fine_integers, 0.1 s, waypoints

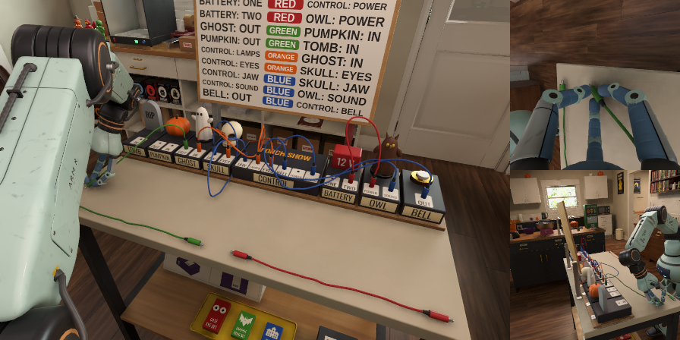R 400 421 20, -46 26 -85, 74 -42 -53, 13, tips 0 -15 145, 13 7 145, -13 6 145. Base. Camera -41 -224 491, 77 30 -56, 36 -93 0
40008,42128,2007,-22780,-13204,3825,1290,0,-1464,14526,1281,655,14534,-1279,645,14535,0,0,0

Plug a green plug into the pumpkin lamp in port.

40005,42128,2158,-22780,-13205,3825,0,0,36,13626,-819,-445,13134,821,-455,13135,-33,-34,1
